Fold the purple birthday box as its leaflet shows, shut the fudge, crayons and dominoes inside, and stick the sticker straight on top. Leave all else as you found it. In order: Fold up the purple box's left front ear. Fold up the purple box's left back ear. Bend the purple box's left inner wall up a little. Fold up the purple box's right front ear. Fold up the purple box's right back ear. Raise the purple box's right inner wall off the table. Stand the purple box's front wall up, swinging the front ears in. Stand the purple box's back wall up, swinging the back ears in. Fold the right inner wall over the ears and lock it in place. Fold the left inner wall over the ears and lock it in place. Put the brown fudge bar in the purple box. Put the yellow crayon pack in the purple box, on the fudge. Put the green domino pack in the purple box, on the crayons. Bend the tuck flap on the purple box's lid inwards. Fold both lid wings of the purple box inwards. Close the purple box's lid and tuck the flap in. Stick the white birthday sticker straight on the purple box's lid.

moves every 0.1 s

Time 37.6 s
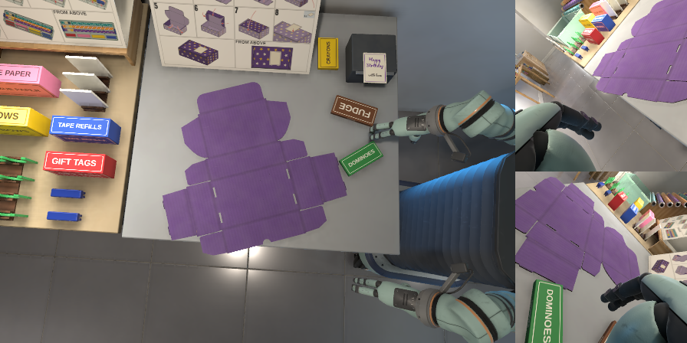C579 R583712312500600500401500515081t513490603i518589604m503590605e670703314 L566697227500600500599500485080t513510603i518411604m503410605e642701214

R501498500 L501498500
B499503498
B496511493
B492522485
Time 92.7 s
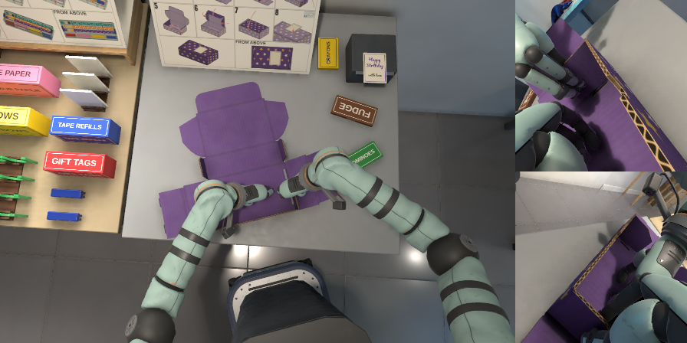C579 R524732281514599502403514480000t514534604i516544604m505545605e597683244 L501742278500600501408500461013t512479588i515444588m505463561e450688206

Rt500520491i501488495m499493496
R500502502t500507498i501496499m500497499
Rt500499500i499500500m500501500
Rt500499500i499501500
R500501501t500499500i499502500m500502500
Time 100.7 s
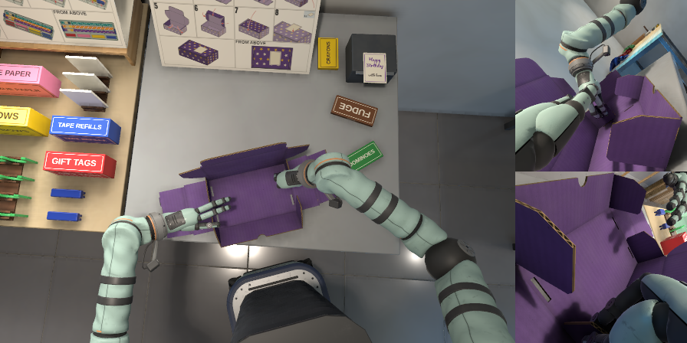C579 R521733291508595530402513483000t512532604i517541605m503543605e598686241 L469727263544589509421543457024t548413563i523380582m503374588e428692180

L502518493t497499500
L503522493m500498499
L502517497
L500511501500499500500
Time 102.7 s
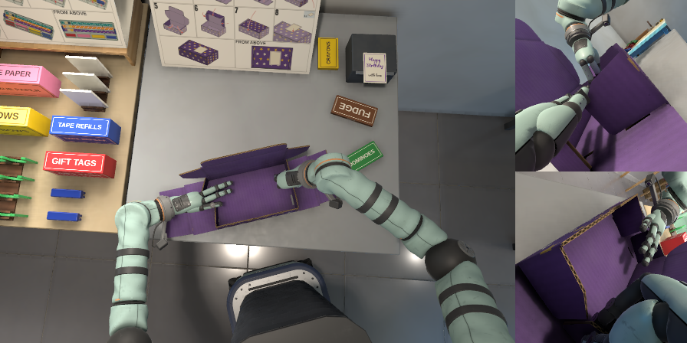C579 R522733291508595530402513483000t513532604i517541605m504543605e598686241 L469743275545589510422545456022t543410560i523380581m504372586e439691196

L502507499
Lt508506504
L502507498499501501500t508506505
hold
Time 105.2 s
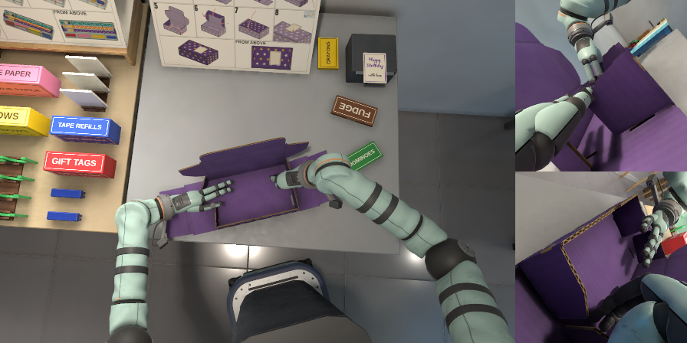C579 R522732291508595529402513483026t513520604i518558605m504559605e598686241 L469742276546588509423545455024t545413562i523380581m504373589e439691197

R500467500 Lm500498497
R504461499497499501500 Lt508505503m500498496
R509462499493499501500 Lt507505504m500498496
R514468499489499502500 Lt506505504m500497495
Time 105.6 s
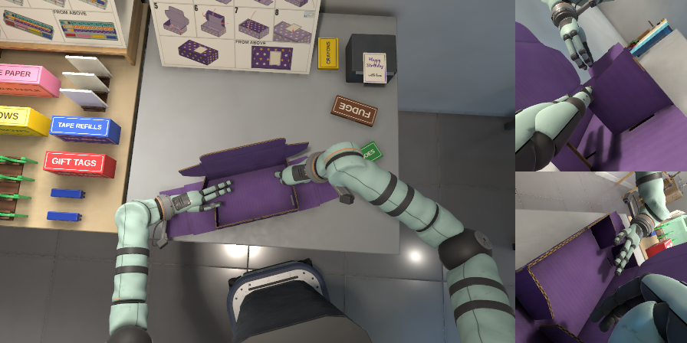C579 R524716290506597523402511482026t513520604i518558605m504559605e602680246 L469743276546589509422545455023t545413562i523380581m504373589e439691197

R517474498486498503500 Lt509506504m500497495
R518476498485498504500 Lt508506504m500497494
R520478499485498505500 Lt507505504m500497494
R525484501488498508500 Lt504504504m500497493
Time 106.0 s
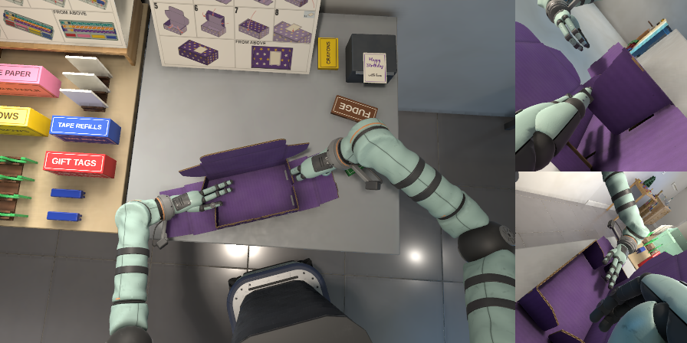C579 R533706289499600503403499477026t513520604i518558605m504559605e608673249 L469743276546588510422545456024t544412562i523380581m504371586e439691197

R527492504492499511500e517502489 Lt506505504m500496493
R518496504496500508500 Lt505505504m500497492
Lt505504504m500497493
Lm500499497
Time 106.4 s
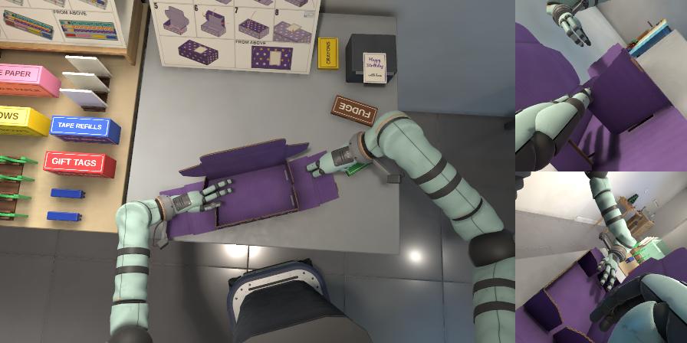C579 R539705290489599498403489477026t513520604i518558605m504559605e613673246 L470743276546588510422545456026t543412562i523380581m504368578e439690197

Lt505504504
Lt503503503m500501502
Lt501503503m500501503
R510504502499500503500 Lm500502503
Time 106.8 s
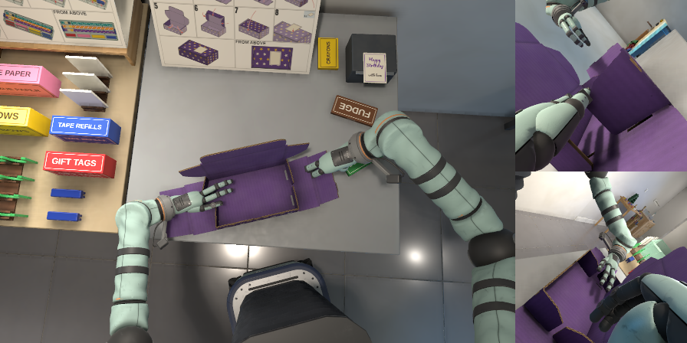C579 R539705290489599498403489477026t513520604i518558605m504559605e613673246 L470743276546588510422545456025t542412562i523380581m504368579e439690197

R528511506498500508500 Lt502503504m500502503
R540516509497500512500 Lm500502503
R542518510497500513500 Lm499501503
R533523508497500512500 Lt501503504m499501503
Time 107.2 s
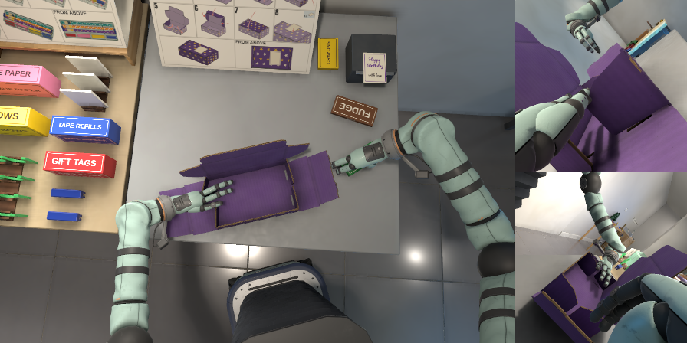C579 R556713293471595493407470478026t513520604i518558605m504559605e619676240 L470743276546589510422545456024t542411562i523380581m503370583e439690197

R518530504497500510500 Lt500502504m500501503
R501531500498500509500 Lt499502504
R486525497498501510500 Lm500502502
R477517495498501509500 Lm500502502
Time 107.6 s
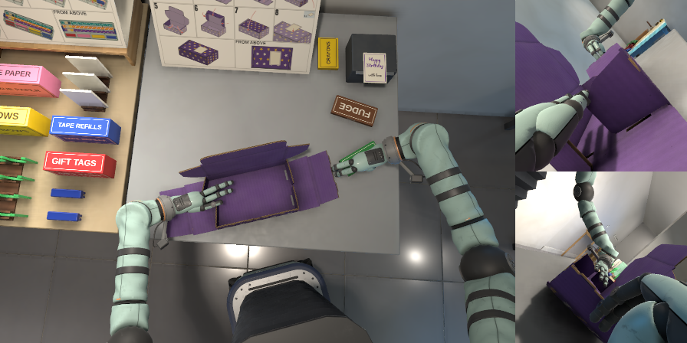C579 R554725293456589490413455480026t513520604i518558605m504559605e613682237 L470743276545589510422545456022t539411563i523380581m503372586e439690197

R472510494499500506500 Lm500501502
R471503493499500505500 Lt501502503
R471497494498500506500
R474494494498500506500 Lm500501501
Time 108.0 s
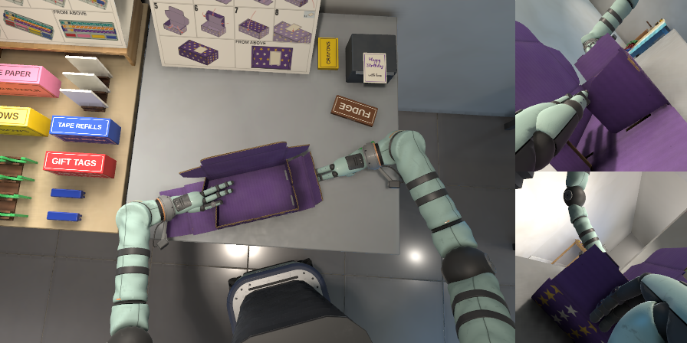C579 R542726290448584487418446481026t513520604i518558605m504558605e606686237 L470743276545589510422545457022t539411562i523380581m503372587e439691197

R476491495499500505500 Lm500502502
R478491495499500504500m500501501 L501507498498501501500
R479493495 L501505498497501500500m500500499
R481495496500500501500 L501503497496501500500t502503503m500499499
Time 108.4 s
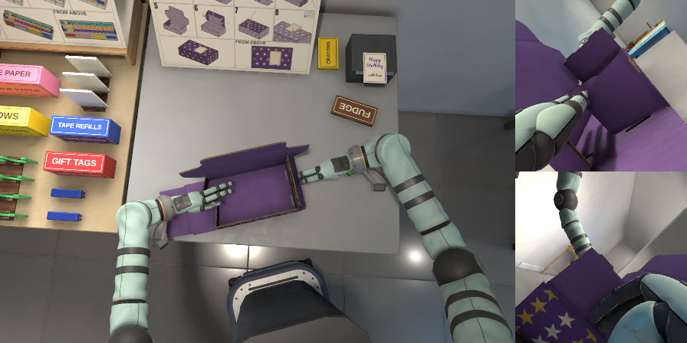C579 R533723288444582486420442482026t513520604i518558605m504558605e602688236 L470743275546588509422545456021t538411563i523380581m503374589e439690197

R483495496 L501502497495501500500m500498498
R487496496i500501500 L501501498t503502502m500498498
R494497498 L501502498498501500500m500499498
Ri500503500 Lt502501501m500498498
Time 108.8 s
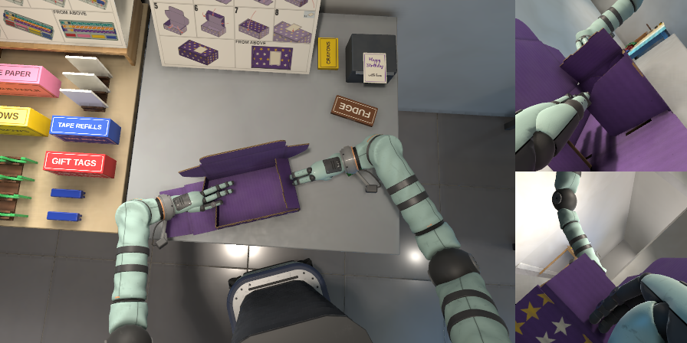C579 R528721287443581487421442482025t513520604i518556605m504557605e601689235 L470742275546588505422543455023t538412564i523380581m503371586e438690197

Rm499503500
Ri500504500
Ri500503501 L501502498498500499500t502501500m501499499
Ri500504501m500502501 L501501497496500499500t503501500m501500500
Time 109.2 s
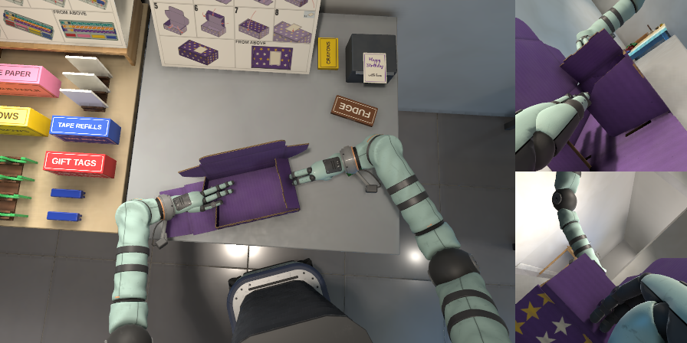C579 R528721287443581487421442482026t513520604i518557605m503559605e601689235 L470742275547588504422544454025t538412564i523380581m504369584e438690197

L500501497496500499500t503500500
R499500499i500504501 L500501498t503500500
Lt502500499m500501501
L500502498499501500500
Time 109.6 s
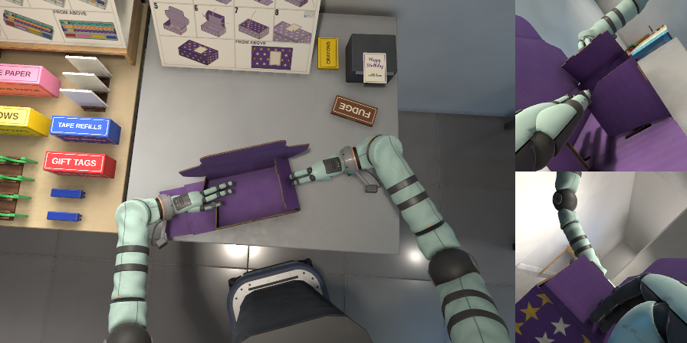C579 R528721287443581487421442482027t513520604i518558605m503559605e601689235 L470742274548588502423543453024t540412563i523380581m504370585e438690198

Lt501500499m499501500
Rm501501500
Lm499501500
R498500499 Lm500502501
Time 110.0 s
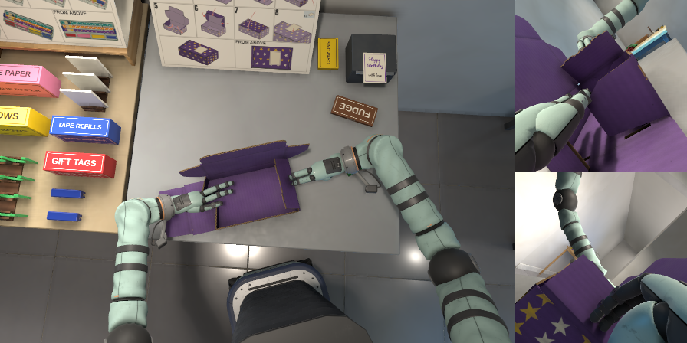C579 R528721287443581487421442482027t513520604i518558605m504560605e601689235 L470742274548588502422543454023t541411562i523380581m503371585e438690198

R493502498501500498500 Lm500500499
R488505496501501496500i500504501
R488509496501501494500m499500500 Lm500498498
R489512496501500493500 Lm500497498
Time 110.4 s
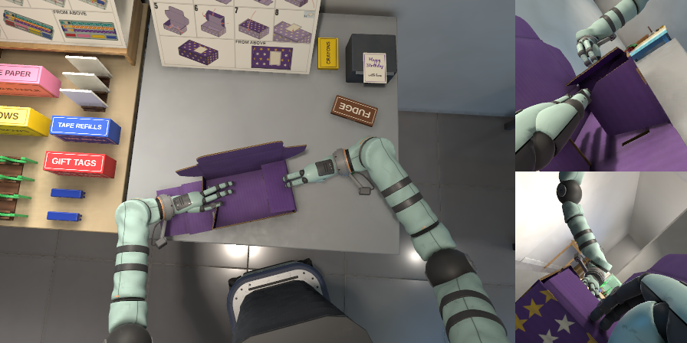C579 R524724286448585488417447482028t513520604i518561606m504560604e599689235 L470742274548588502423543454023t541411562i523380581m504370583e438689198

R491515497502500492500i500501500m499499501 Lm500501502
R494516498502500492500i500498499m500498501 Lt500500501m500503504
R498516499501500493500i500496499 Lm500502503
R500514500501500495500i500496499 Lt500501501m500502503
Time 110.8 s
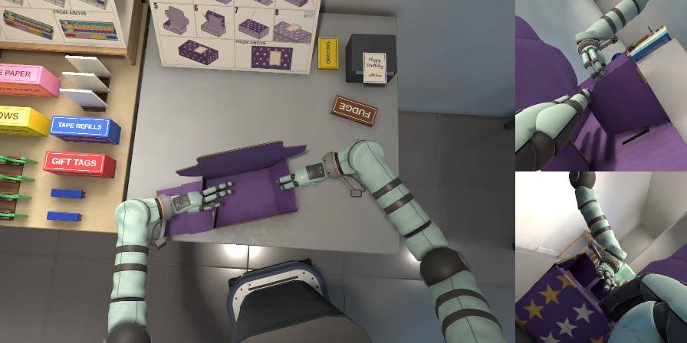C579 R522730286456589490413455481029t513520604i518561605m503561606e597690236 L470742274548588502423543454022t541411562i523380581m504371586e438689198

R501508500i500496499m500496500 L501501499t500501501
Ri500496500 Lm500501501
Ri500496500m500496500
Ri500496500m501496499 Lm500499499
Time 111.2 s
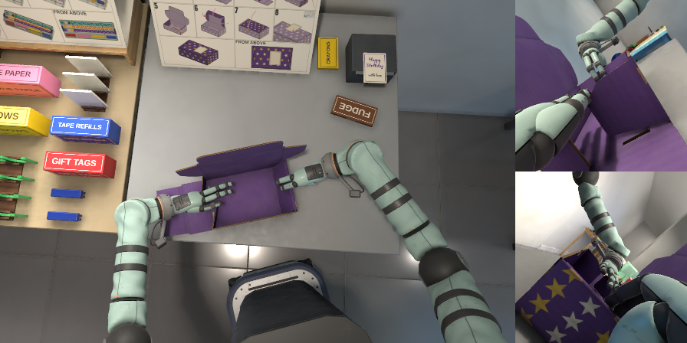C579 R522731286457590490412456480027t513520604i518560606m503560606e596690236 L470742274548588502423543454022t540411562i523380581m504373587e438689198

Lm500499499
Lm500499499
Ri499496499m500496499
Lt500501502m500499499
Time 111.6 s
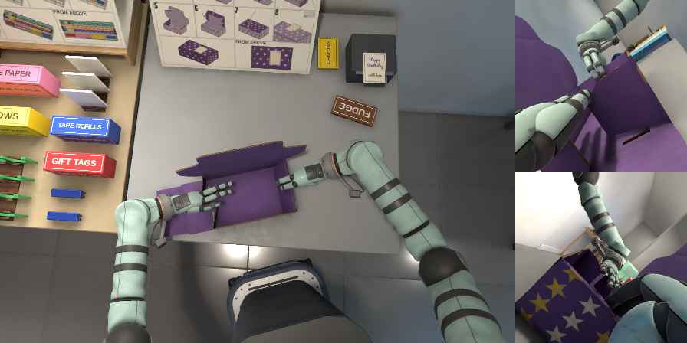C579 R522731286457590490412456481027t513520604i518559605m504559606e596690236 L470742274548588502423543454023t541411562i523380581m504372586e438690198

R501501499501500496500t500498500i500499499m500499499
R498503499502500490500m500500499 L500502499
R496504500503500485500i500501500m500501499 L499502499500501501500m500500499
R495504500504501483500 L499502499501501501500
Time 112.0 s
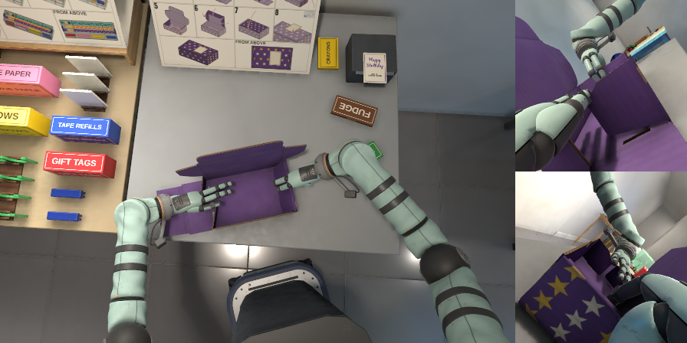C579 R521733286473596494406472479030t513518604i518560605m504560605e596688238 L470742274548588502422543455023t540411562i523380581m504371585e438689198

R495504499504501483500 L499502499
R495504498504500483500m499500500 L499502499500501501500m500501501
R496502499503500486500 Lt501501501m500499500
Ri501500500
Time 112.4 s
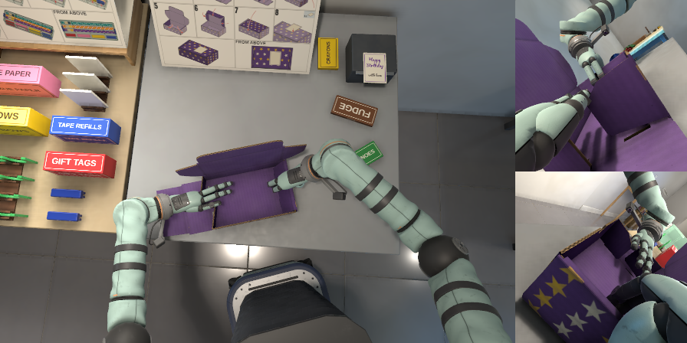C579 R519735285495600499402495479030t513518604i517560605m503561605e594685242 L469742274547588502422543456023t540411562i523380581m504370584e438689198

Lm500500501
Rm501500500
Lm501503503
R500500499t500504500i499500500m501501500 Lm501503503
R500500499500500499500 Lm500502501
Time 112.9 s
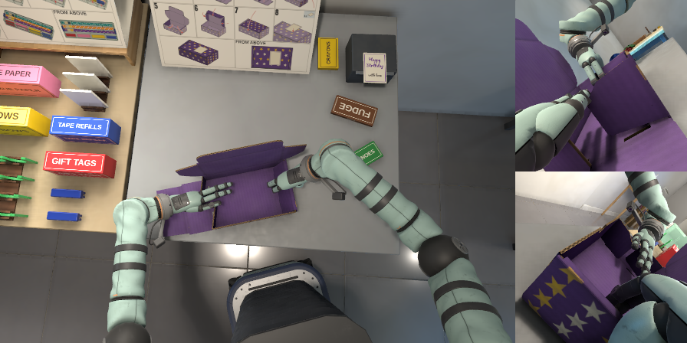C579 R519735285495600498402495479030t513518604i518561605m504561605e594685242 L469742274547588502422543456022t540411562i523380581m504373588e438689198

R501500500 Lm500499498
R501500500t500503500 Lm500498497
R501500500t500503500 Lm500499498
R501501500501500499500
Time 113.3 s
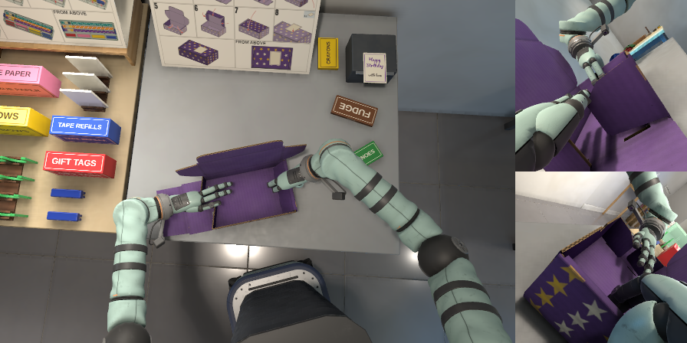C579 R520736285496600499402496479027t513523604i517562605m504562605e594685242 L469742274547588502422543456022t540411562i523380581m504372586e438689198

R502501499t500503499i500496499m500499500 Lm499500500
Rt501515495i500488497m500494498 Lm499499499
R502500500499500502500t503526489i500481494m500490497
R503499501498500508500t503527488i500479494m500490497
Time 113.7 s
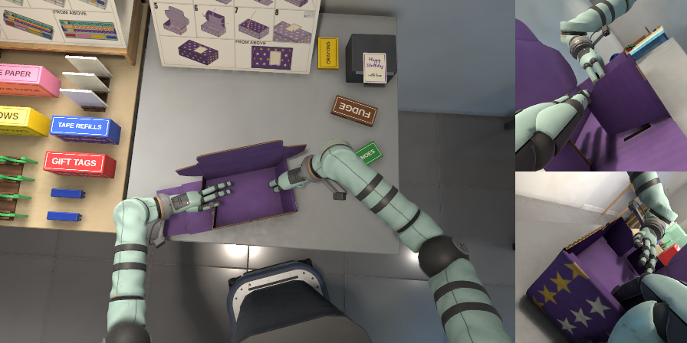C579 R520736286494600498402493479020t513527603i518559605m504560604e594685242 L469742274547588502422543456023t540411562i523380581m503371585e438689198

R504498500497500513500t503527488i499479493m500490497 Lm500499499
R503497500497500514500m500490497 Lm500500501
R502496500497500514500t502524489i499482493m500492498
R502497500497500515500t502518492i500484494m500494499 Lm500500501
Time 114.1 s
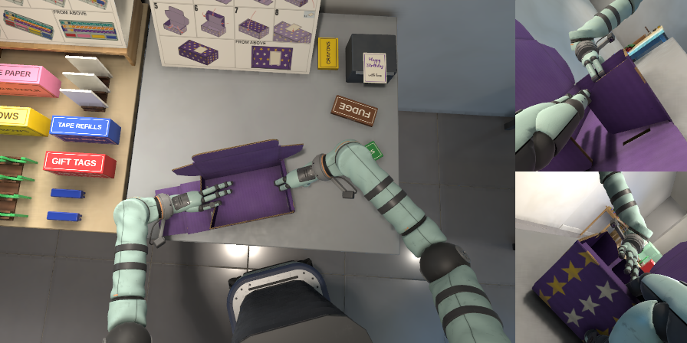C579 R521736286473596494406472480004t514535601i517551603m504552603e596688238 L469742275547588502421543456023t540411562i523380581m503371585e438689198

R503497500497500515500t502519491
R503495500497500515500t503522489i499486495
R503495499498500514500t503525487m500498499
Lm500499499
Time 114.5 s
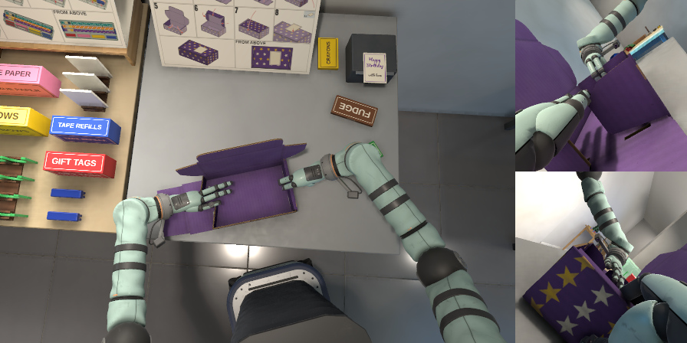C579 R522735286457590491412456482007t513529603i517549603m504549603e595690236 L469742275547588503421543456023t539411562i523380581m503370585e438689198

Ri500489496
Lm500499499
hold
Lm501501501
hold
R501497499499499505500t503525488i499492497m500500499
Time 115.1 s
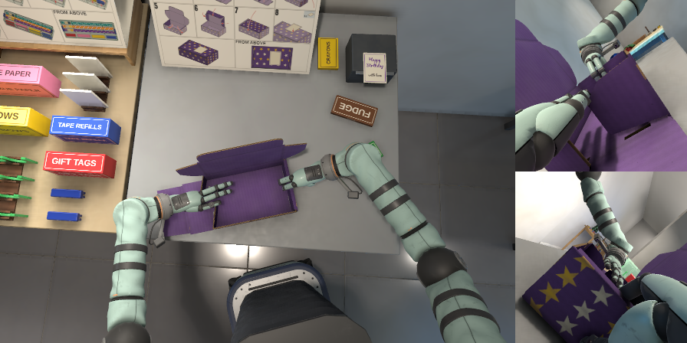C579 R522735286457590491412456482007t513529603i518549603m504550603e595690235 L469742275547588503421543456023t539411562i523380581m504370585e438689198

R501499500499499506500t503523490i499493498m500501500
R501501500499499506500t502521491i500494499 Lm500501500
R501503499t502520491i500494499 Lm499501500
R501505499499500504500t502520492m500499500 Lm499501501
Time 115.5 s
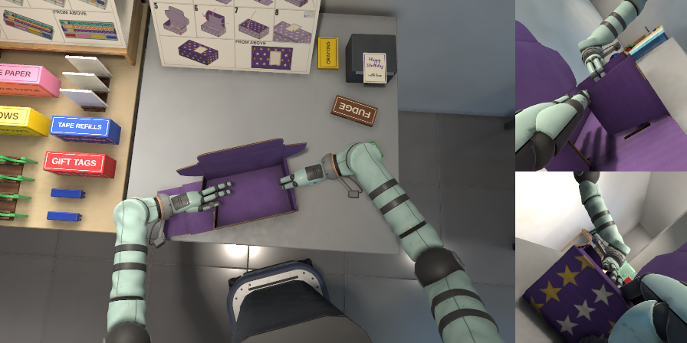C579 R522735286454588490413453481010t513529603i518552604m504551603e594690236 L469742274547588502421543455023t539411562i523380581m504371585e438689198

R501506499t502519492 Lm499502502
R501508499
R501510499t501518493m499500500 Lm500501501
R501511498t502518493i499489497 Lm500501501
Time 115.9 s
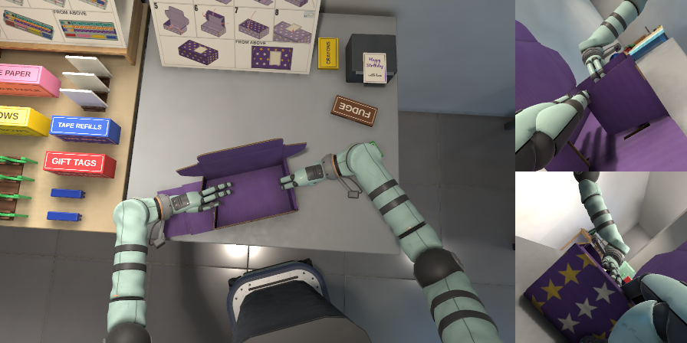C579 R522736286454588491414453482011t513529603i518555604m503551603e593690236 L469742274547588502422543455022t538411562i523380581m503373587e438689199

hold
Lm500500501
hold
Lm500499499
Rt501509497i500494499 Lm500498498
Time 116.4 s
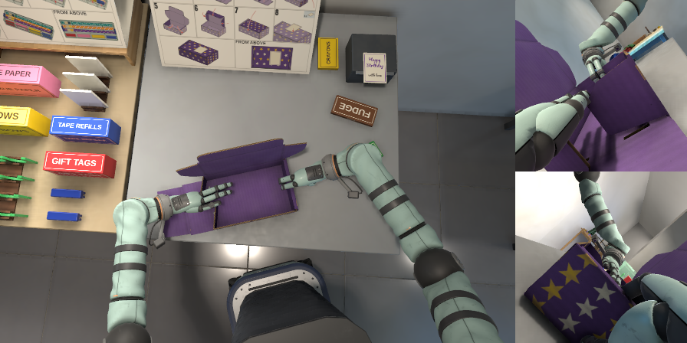C579 R522736286454588491414453482010t513530603i517554604m503551603e593690236 L469742274547588502422543455022t538411562i523380581m503373587e438689199

R501511499t500501500i500499500
Rt500500501i500499500 Lm500498498
R501512498t500501500i500497500 Lm500499498
Rt500502499 Lm500500499
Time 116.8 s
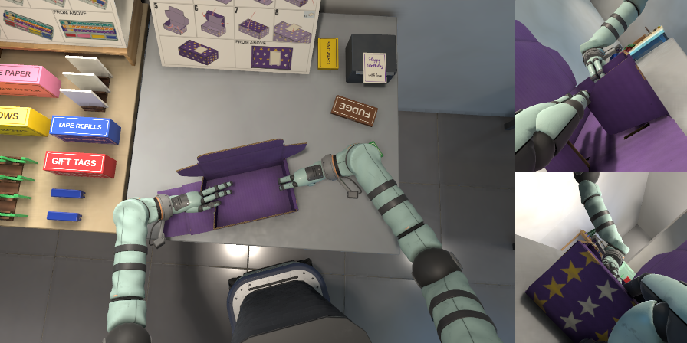C579 R522737286453588490414452482016t513527604i517560604m503551603e593690236 L469742274547588502422543455023t538411562i523380581m503370585e438689199

R502511498t500498501i501502501m501504502 Lt503501501
R502512499t500503500i500499500m501503502
Rt501508499i500493500m501500501 Lm500500501
R502512498499499501500t501514496i499486498m500495499 Lm501499500
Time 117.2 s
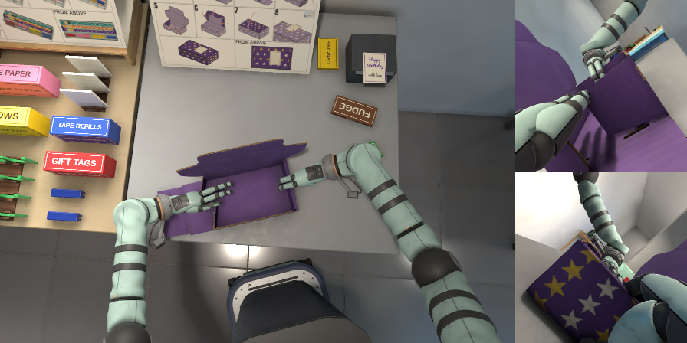C579 R522737286452587490415451482019t513528603i518565605m504554605e592690236 L469742274547588502422543455023t538411562i523380581m503370584e438689199

Rt502518494i499482497m500494498 Lm501501501
Ri500484497
Rt501516495i500488498 Lm500501501
R502512498t501514496i500491499m500499500
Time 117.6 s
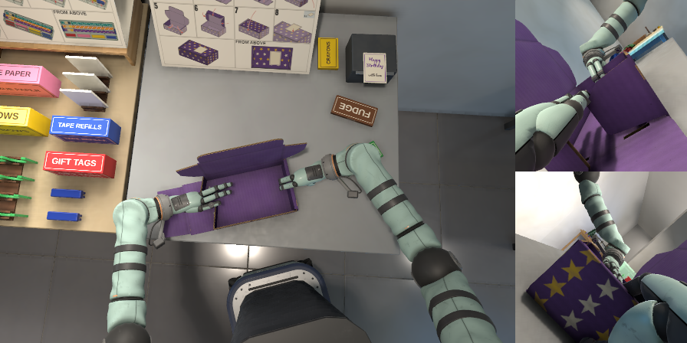C579 R522737286453588490414452482014t513528603i518559604m504550603e592690236 L469742274547588502422543455022t538411562i523380581m504371585e438689199

Rt501512496i500492499
R502510498t501507498i500496500m500499500 Lm499501501
R502504499499499501500t500501500i500499500m500499500
R502497499500499499500t500499500i500501500m500501500
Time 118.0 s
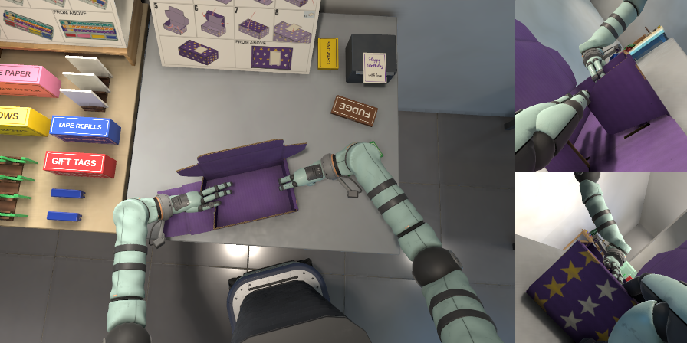C579 R522737286455589490413454481016t513527604i518561604m504550604e593690236 L469742274547588502421543455022t539411562i523380581m504372586e438689199

R501488499501499496500t500499500m500502500
R500479499502499491500t500498500i500502500m500503500 L501502498500500500500
R499474498503499487500t500498500
R498470498503499485500t500495500m500506500 Lm500499499
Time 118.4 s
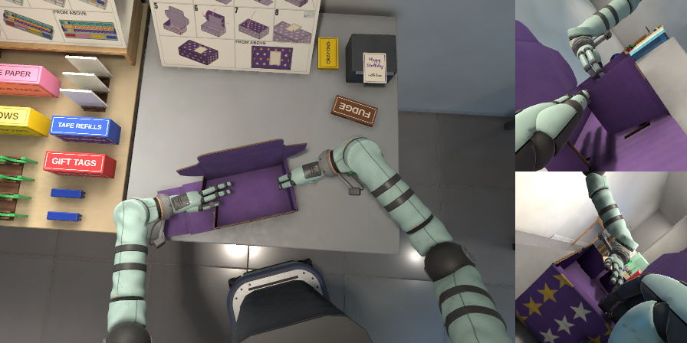C579 R522728286470595493407470479020t513525604i518562604m504553604e598687238 L469742274547588503422543456022t539411562i523380581m504372586e438689198

R498463499503500485500t500494501i500500501m500506501
R499466499503500489500i500499501m500506501
R500482499501500495500t500496501i500498501
hold
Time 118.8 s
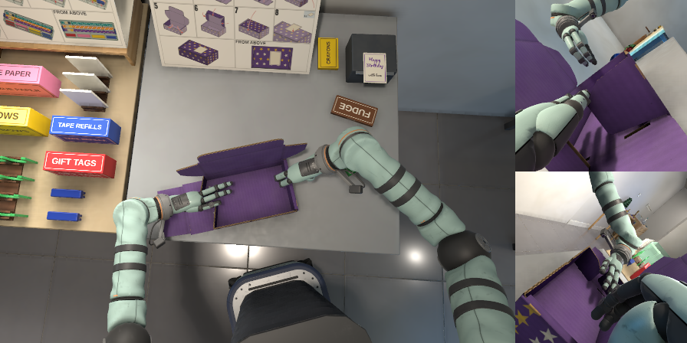C579 R522717286484599496404483478029t513519605i518561605m504560605e602681244 L469742274547588503422543455023t539411562i523380581m504371585e438689198

hold
R483502493501502496500 L500491499
R466505486502505491500 L500481499
R462506484502507490500 L499476498t505501500
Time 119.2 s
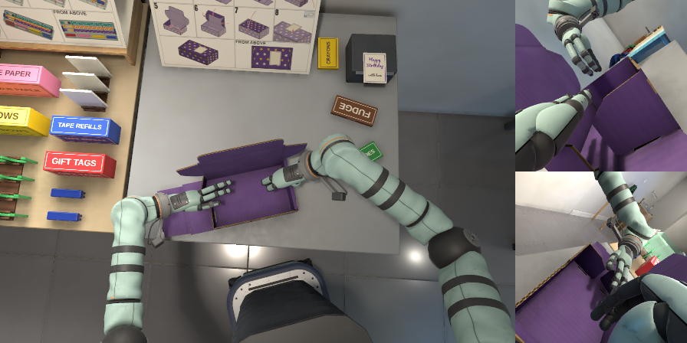C579 R513719283492600498402492483029t513519605i518561605m504560605e598681246 L469737275547588502421543455024t541412563i523380581m504371585e436689196

R465508484502506491500 L499474497t505501500
R477519488501504494500 L494473497
R489528494501502497500 L488473496t502500499
R497519497 L478475495
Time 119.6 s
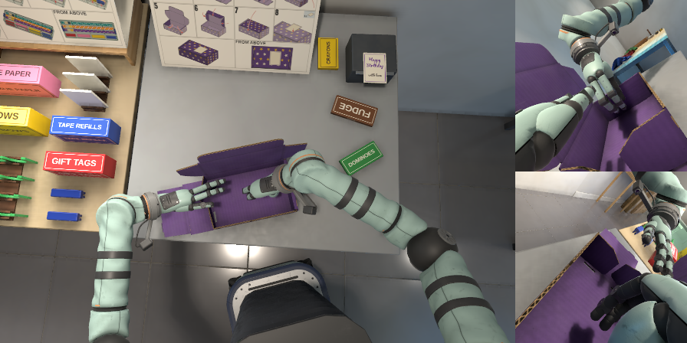C579 R504728279501600500401501488029t513519605i518561605m504560605e588683245 L465726273547588503421543455024t546412563i523380581m504371585e431688193

L473479493
R501500499 L482488495
hold
L500498499
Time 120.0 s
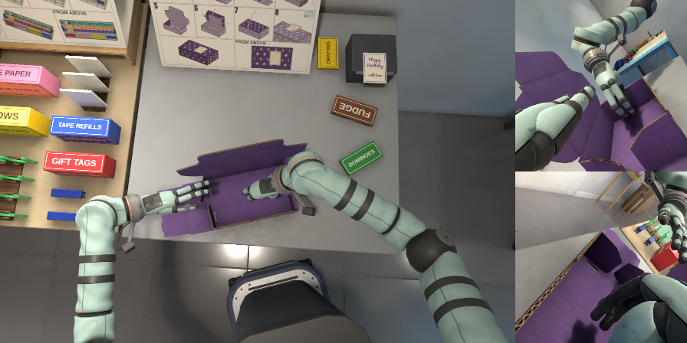C579 R504729279501600500401501488029t513519605i518561605m504560605e588684245 L458722272547588502422543455024t546412562i523380581m504371585e426685191

hold
hold
hold
R501498499
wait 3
Lt509507504i499504505m500502502
Lt520528518i498511512m500510510
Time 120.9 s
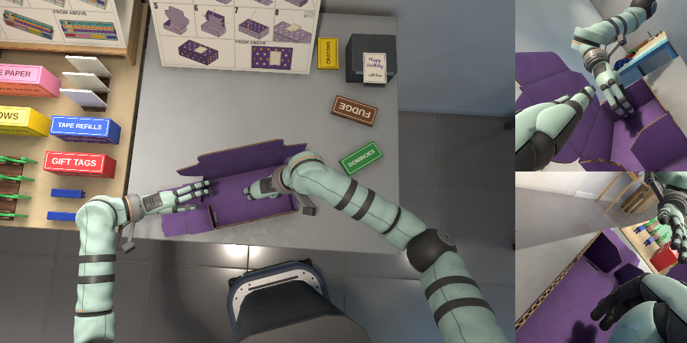C579 R504729279500600500401500488029t513519605i518561605m504560605e588684245 L458722272547588502421543455025t548413563i523381582m504371586e426685191

Lt512553532i496523519m500525516
Lt483572538i496525517m500529515
Lt451573526i497517510m500528510
Lt458549511i499511505
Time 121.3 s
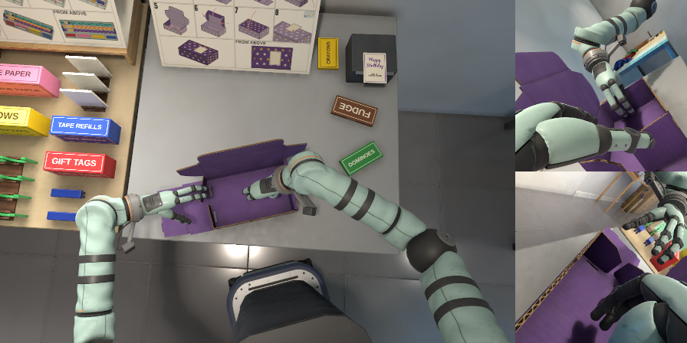C579 R504729279500600500401500488029t513519605i518561605m504560605e588684245 L458722272547588502421543455067t543483604i518406602m504402603e426685191

Lt471527500
Lt489511497
Lt493505498m500501500
hold
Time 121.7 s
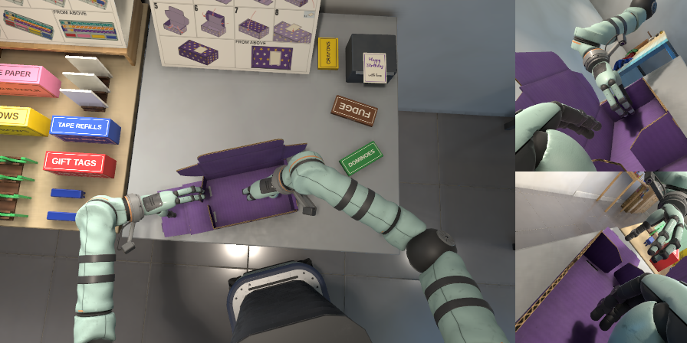C579 R504729279500600500401500488029t513519605i518561605m504560605e588684245 L458722272547588502421543455080t515510603i518411604m504410605e426685191

Lt498501500
hold
hold
hold
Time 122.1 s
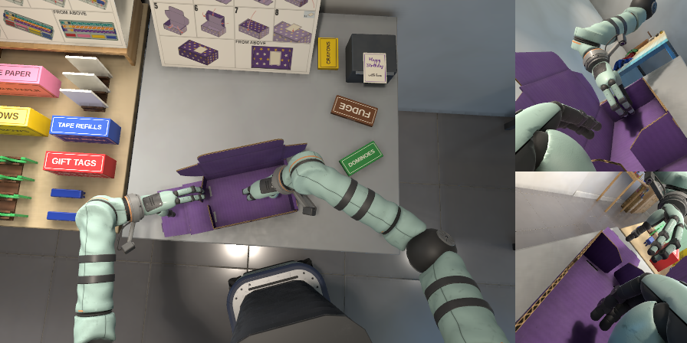C579 R504729279500600500401500488029t513519605i518561605m504560605e588684245 L458722272547588502421543455080t513511603i518411604m504410605e426685191

R501509499 L500496500504500505500t500498501i500504501m500502500
R501519499500501500500 L498493501507499510500t500493501i500511501m500507500
R501518499 L497491501508499512500t500488501i500515501m500512500
R501513499 L497492501508499512500t500488501i500513500m500512500
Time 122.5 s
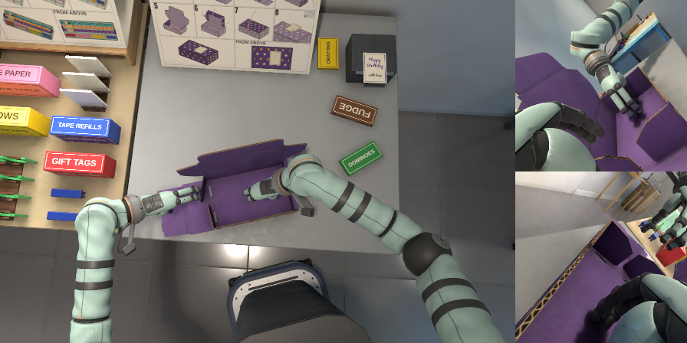C579 R504736279500600500401500489029t513519605i518561605m504560605e586685243 L456720273533593512416535459069t513503604i518424605m504419605e424685189

R501510499 L497492501508499511500i500512500m500512500
R501507499500500501500 L497492501508499511500t500494499i500505500m500512500
R501507499 L497494501508498511500t500497498i500505500m500507500
L496497503508498511500t500493499m500505500
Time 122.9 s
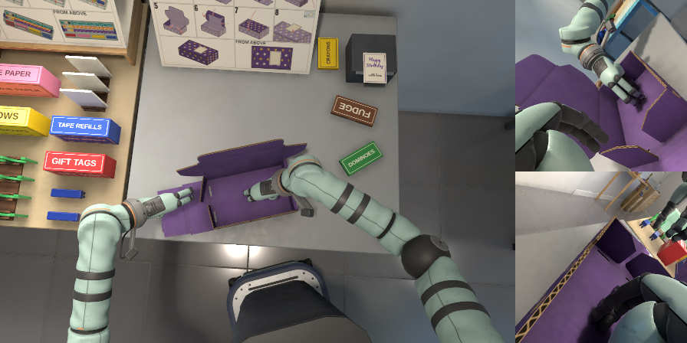C579 R504737279500600500401500489030t512518604i518560605m504560605e586686242 L454717274517595525412526460049t513494605i518433605m504431605e422686185

L493506506507499509500t500499500i500503500m500502500
L491516508505500507500t500488499i499510499m500506499
Ri500502500 L496523507t500496500i500501500m500502500
Rt500501500 L504525504t500492499i500504499m500503499
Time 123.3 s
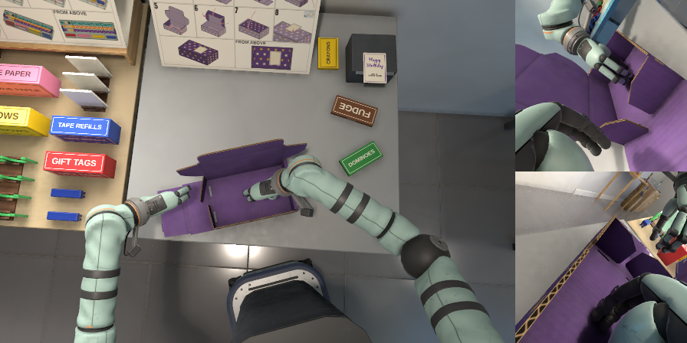C579 R504737279500600500401500489030t513517604i518560605m504560605e585686243 L452725277509595530410521462037t513486604i518438605m504436605e424688185

L515518504t500501500i500496500m500499500
L524509506
Ri499502501 L528504508i500496501
Rt500502500m500501501 L529501509
